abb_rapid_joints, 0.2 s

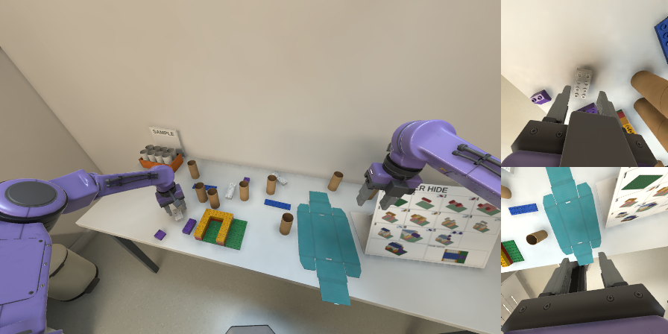R joints 127 80 69 116 -33 -126 -85, 421 -357 308, 0 0 -100, -26 -97 0, 51. L joints 105 33 36 72 -42 -62 69, 585 309 56, 0 0 -100, 50 -87 0, 51. Torso joints 795. Base. Camera 133 -2 717, 74 -2 -68, -3 -100 0
T_ROB_R: MoveAbsJ [126.8,79.9,68.6,115.9,-33.4,-125.7,-84.9], vmax, fine, tool0;
T_ROB_R: g_MoveTo 51.4;
T_ROB_L: MoveAbsJ [105.0,33.4,36.2,72.4,-41.8,-62.5,68.9], vmax, fine, tool0;
T_ROB_L: g_MoveTo 51.4;
Set_torso [794.8];
Set_base [0.0,0.0,0.0];

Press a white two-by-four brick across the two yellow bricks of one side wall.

T_ROB_R: MoveAbsJ [126.8,79.8,68.6,115.8,-33.4,-125.6,-84.8], vmax, fine, tool0;
T_ROB_R: g_MoveTo 52.0;
T_ROB_L: MoveAbsJ [102.8,33.1,36.3,70.6,-41.9,-61.3,67.4], vmax, fine, tool0;
Set_base [-0.2,0.0,0.0];
